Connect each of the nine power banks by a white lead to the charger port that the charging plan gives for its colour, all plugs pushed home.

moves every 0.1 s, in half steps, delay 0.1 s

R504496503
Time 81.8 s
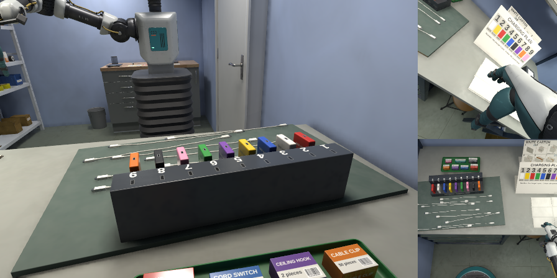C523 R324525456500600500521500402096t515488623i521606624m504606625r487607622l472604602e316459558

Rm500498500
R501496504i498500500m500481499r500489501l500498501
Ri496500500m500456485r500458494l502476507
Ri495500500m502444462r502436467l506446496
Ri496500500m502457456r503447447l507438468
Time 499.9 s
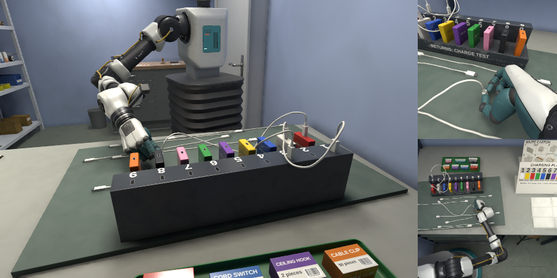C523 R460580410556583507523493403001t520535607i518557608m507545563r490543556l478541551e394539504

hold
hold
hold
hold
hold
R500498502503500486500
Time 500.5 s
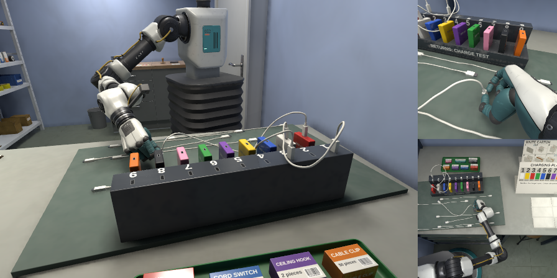C523 R460580410556583507523493403001t520535607i518557608m507545563r490543556l478541551e394539504

R500498502507498473500
R498498500508498467500
R500496500508498467500t500524482
R500496500505498474500
R502498500503500484500
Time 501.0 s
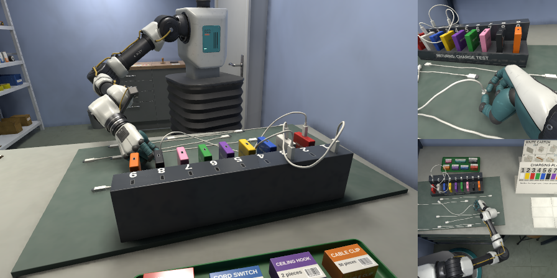C523 R460579410573567512522494403001t520535607i518557608m507545563r490543556l478541551e392535502

R502500500501500494500
R504500503
hold
hold
hold
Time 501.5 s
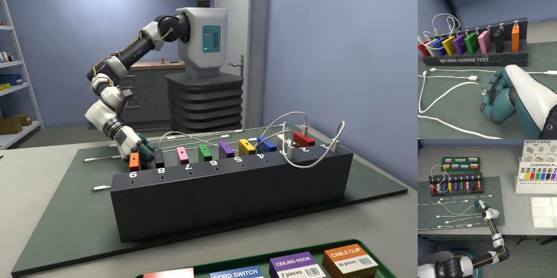C523 R461579410576564513522493403000t518536607i518558609m507545563r490543556l478541551e392535502

R502502502
hold
hold
hold
hold
R502504502
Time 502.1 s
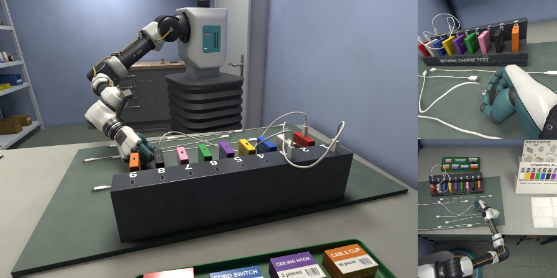C523 R461579410576564513522493403000t518536607i518558609m507545563r490543556l478541551e392535502

hold
hold
hold
R502504502499500506500
R500504502497500514500
R498504502497502518500
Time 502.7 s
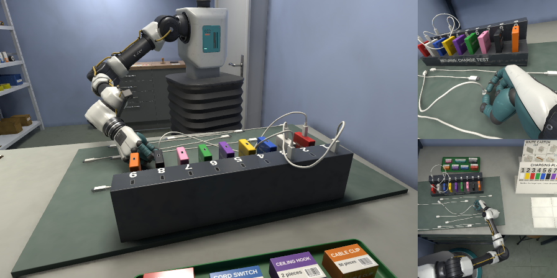C523 R460579410574566512523493403000t518536607i518558609m507545563r490543556l478541551e392535502

R498504502497502518500
R498504502497502518500
R498504502497500516500
R500502502498500510500
Rt502522485i505478483
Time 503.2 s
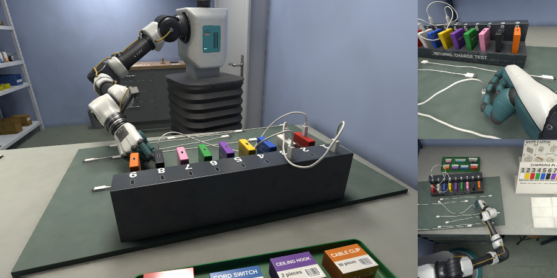C523 R459580409565575510523493403000t518537606i518558609m507545563r490543556l478541551e392536503

hold
hold
R505490505499498506500
R507484507497496514500
R511490508495490526500i506477481
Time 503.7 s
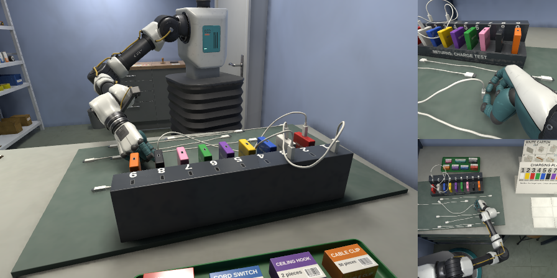C523 R459579409562577510524493403000t517537606i518558609m507545563r490543556l478541551e392535503

R511502508493488535500
R507508503492488545500t503520487i506476479
R502506500488492551500t504519488i504482487
R495496495489498549500
R493492497494502533500
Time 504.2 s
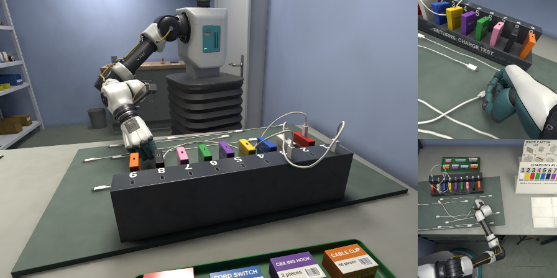C523 R459581410531595508533497406000t517542604i519552606m507545563r490543556l478541551e402546502

Rt504520486i504481485
Ri504480485
Rm500501500
Rt504517488i504483487m500501499r500500499l500501500
Rt502508493i502493493m500500503r500499502l500499501
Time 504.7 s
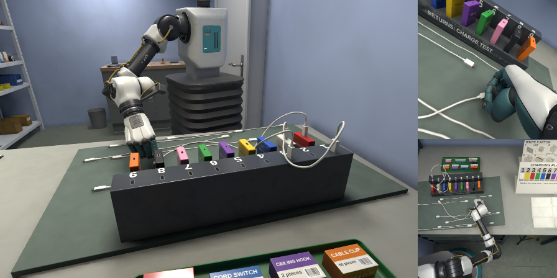C523 R457581409521597506532499405000t517542605i520551607m507545562r490543556l478542551e404548501

Rt501494499i500507499m500499506r500498506l500499503
Rt501485501i499516501m500498510r500496508l501498505
Rt500484503r500498508
Rt500489502i499510502m499500506
Rr500500502l500500502
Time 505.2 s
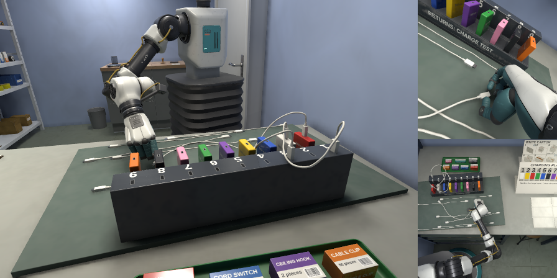C523 R457581409521597506532499405012t517528606i518566608m507543572r490540565l478540556e404548501

Ri499500500r500500501
Rt500501500m500500501l500500502
hold
Ri500499500l500500502
hold
Rl501500501
Rt500501501i500498500l501499501
R502486500499500504500t500503500i500497499m500500499
R500472498497500507500t500501500i500499500m501500500
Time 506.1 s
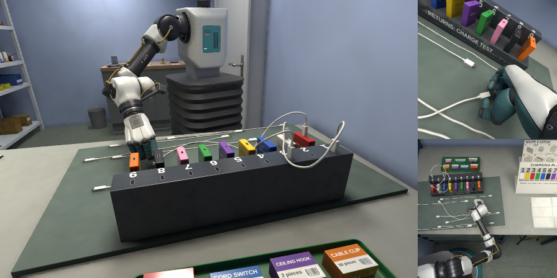C523 R457581409521598506532499405011t517528606i518565608m506544574r490540566l479539559e404548501

R499470496493500517500t500504498i500496498m500500499r500500499
R495478493489500526500t500499500i500500501m500500501r500501500
R495482493486502534500t500503499i500497499m499500500r500501499l500500499
R495478493484504540500t500499501i500502501r500501500l500501500
R494476497488506541500i500501500l501500500
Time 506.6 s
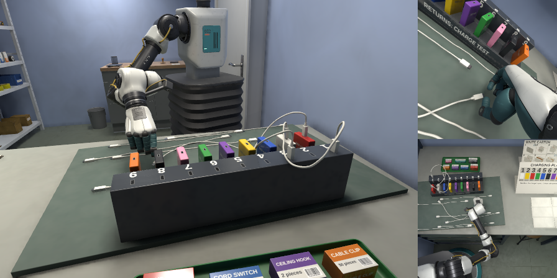C523 R455575407501600498532497405007t517531605i518563608m506543574r490541566l479539559e415555499

R494472501491508537500r500500501l500500501
R495474505495508528500
R496478509496508520500
R499486508500506512500
hold
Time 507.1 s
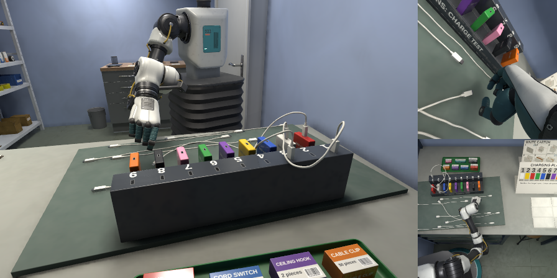C523 R453570408477597493526499403008t517530606i518564608m506543574r490541566l478539560e429561498

R502496502
R502496502
hold
R502496502498498502500
R504500503495492503500
R507504505493486507500
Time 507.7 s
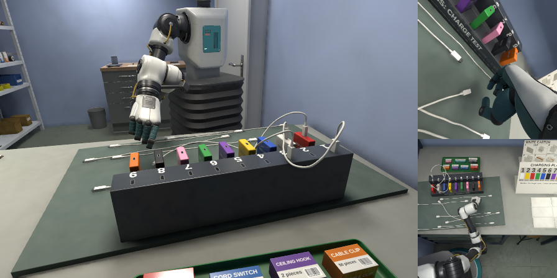C523 R453570408475596493527500404008t517530606i518564608m506543574r490541566l478539560e430561498

R507506505492480511500
R509508506490474512500
R509510506488470512500
R509512508488470512500
R509510508487470514500
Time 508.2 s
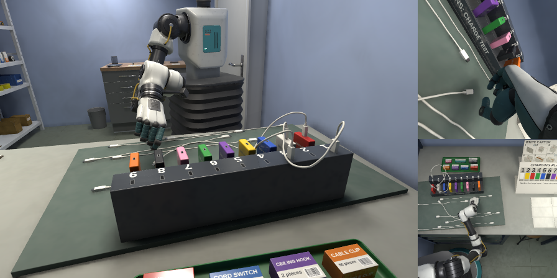C523 R454572408469593479546495411008t517530606i518564608m506543574r490541566l478539560e427563504

R509512508485468514500
R511512506485468514500
R509512506487468514500
R509512506487468514500
R509512508485468514500
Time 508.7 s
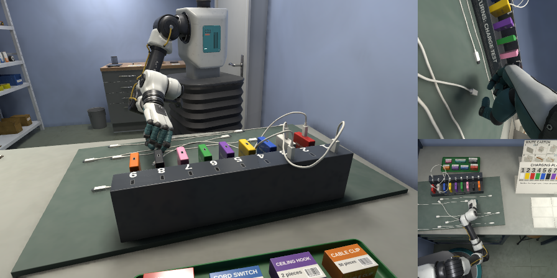C523 R456575408466585459569493428008t517530606i518564608m506543574r490541566l478539560e422564511

R507512507485468514500
R507514505487470514500
R507518505490476512500
R506520503492482509500
R504520503
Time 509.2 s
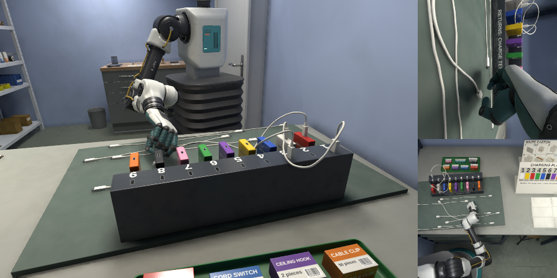C523 R458580409469576443585495448008t517530606i518564608m506543574r490541566l478539560e418563517

R502516500
R502512500
R502506502
R502502502
hold
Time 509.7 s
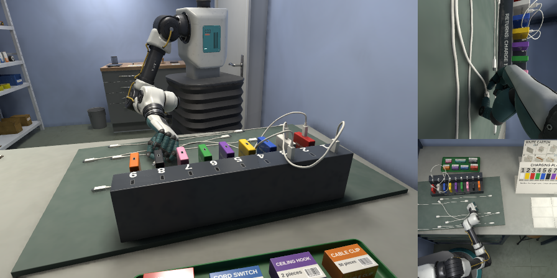C523 R458583409470575441586496450008t517530606i518564608m506543574r490541566l478539560e419564518

hold
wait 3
R502498500
hold
hold
hold
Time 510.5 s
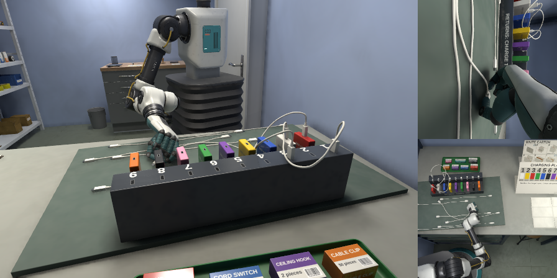C523 R458584409470575441586496450008t517530606i518564608m506543574r490541566l478539560e419564518

Rt500504499i500497499r500500499l501500499
R502496502t501510496i501492496m501500497r500500497l501500497
Rt502515493i503487493
Ri502489494m500500497r500500497l501500497
Rt501506498i501494498m500500497r500500497l501500497
Rt500504499i500496499m500500497
Rt500502499m500500497r500500497l500500498
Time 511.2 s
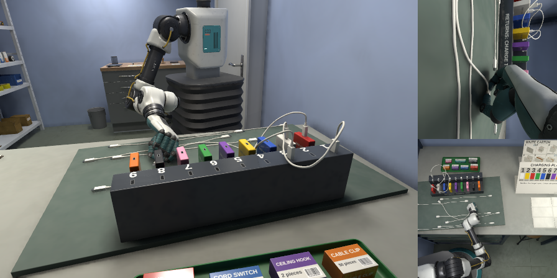C523 R458583409470575441586496450000t518536605i518560606m506543569r490540562l479539556e419564518

R500498500t500500499i500498499m500500497r500500497l500500498
R500498500500498500500t500498500i499500500m500500497l500500498
Ri500501500m500501498r500501498l500501499
Rt500500501i500499501m500501500r499502500
Ri500499501m500500502r499501501l500501502
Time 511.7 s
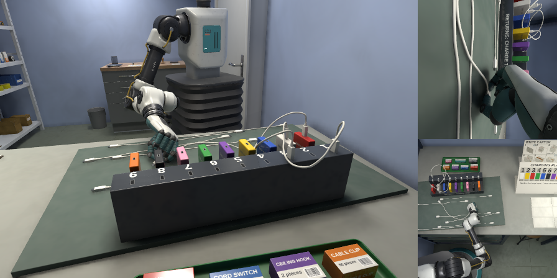C523 R458584409470575441587496451003t518534605i518560607m506544565r490541559l479540553e418564518

Rm500500504r500500503
Rl500499503
R502496500m500500503r500500503
Rm500500503r500500502l500499502
Rr500500502
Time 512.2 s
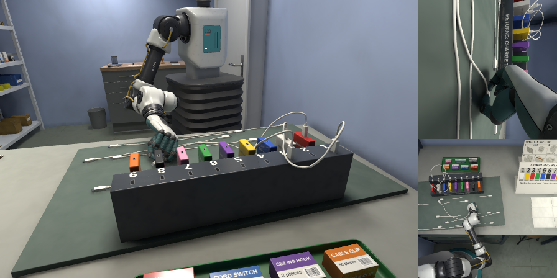C523 R458583409470575441587496451002t518535606i518560608m506544570r490541562l478539556e418564518

Rm500500502l501500501
Rl501500501
Rm500500501r500500501
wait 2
Rt499500500
hold
Rm500500501
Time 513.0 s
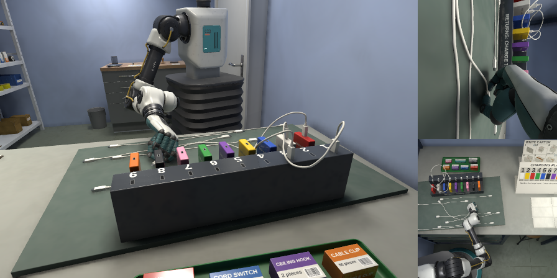C523 R458583409470575441587496451002t517534606i518560608m506544572r490541564l479539558e418564517

hold
hold
Rt501502500i501498499
Rt501505498i501495497m500500498r500500498l500500499
Rt501508496i501493496m500500497r500500497l500500497
Rm500500497
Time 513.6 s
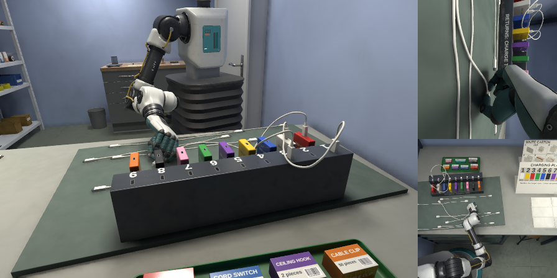C523 R458583409470575441587496451001t518535606i519559607m507544572r490541563l479539557e418564517

Rt501507497m500500497r500500497
Rm500500497r500500497l501501498
Rm500500497l501501498
Rm500500497r500501497l501501498
hold
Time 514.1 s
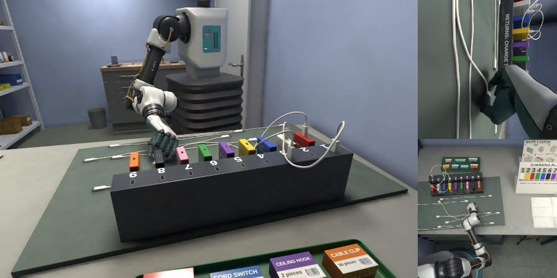C523 R458583409470575441587496451001t518536606i518559607m507544567r490541559l479540553e418564517

Rm500500497r499501498l500501498
hold
R502496502
R502492502m500501498r500501499l499501499
R502488502
R502484500
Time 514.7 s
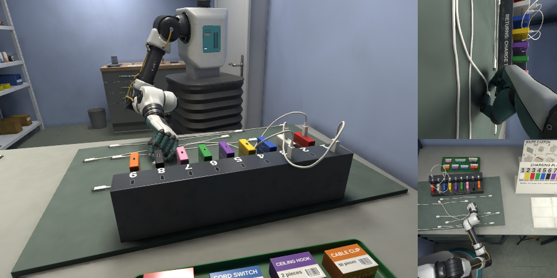C523 R458583409470575441587496451001t518536606i518559607m507544563r490542557l478542551e418563517

R502480500
hold
hold
hold
Rt501509495i502492496m500500501
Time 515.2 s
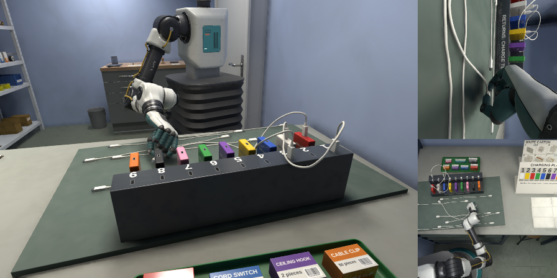C523 R458580409470575441587496451001t518536606i518559607m507545562r490543556l478542551e417563516

Rt502517490i503485491m500500502r500500501l501499501
R502496502t503522485i504480487m500500501
Rt503522485i504480486r500501500l501500500
Rt503523485i504479486
Rt503523484m500500499
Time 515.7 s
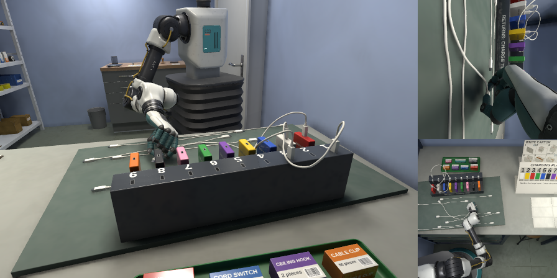C523 R458580409470575441587496451001t518536606i518559607m507545564r490543557l478542551e417563516

Rr500500499
Ri505479485
R502486500500502500500
R504466499500502498500
R513452494506506491500
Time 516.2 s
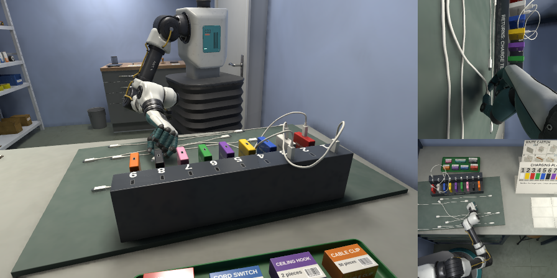C523 R458578409470575442586495450001t518536606i518559608m507545563r490543556l478542551e416562515

R525454488512514480500
R536462482518520471500
R546468480523522464500
R555462480526522460500
R561456481526522460500
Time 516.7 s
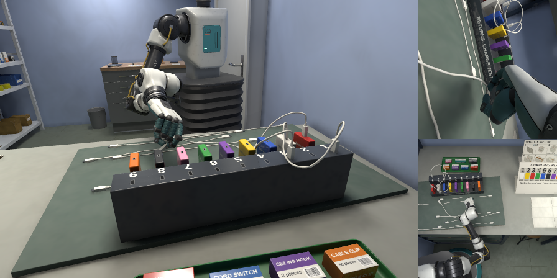C523 R467569405484589458575484436001t518536606i518559608m507545563r490543556l478542551e425562504

R564450484528520460500
R567446488529518463500
R571436491529518463500
R574430496529516463500
R577426492532514461500
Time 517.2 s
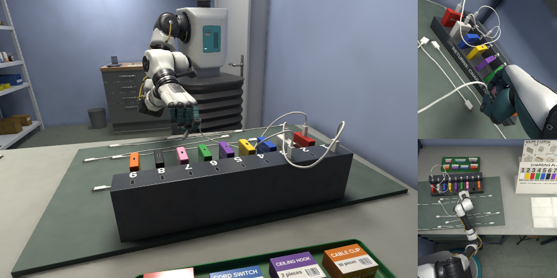C523 R485556402510598483556480420001t518536606i518559608m507545563r490543556l478542551e442559490

R574428485532512461500
R568438472531514463500
R561454455531516463500
R554470441531518463500
R547480434529518463500
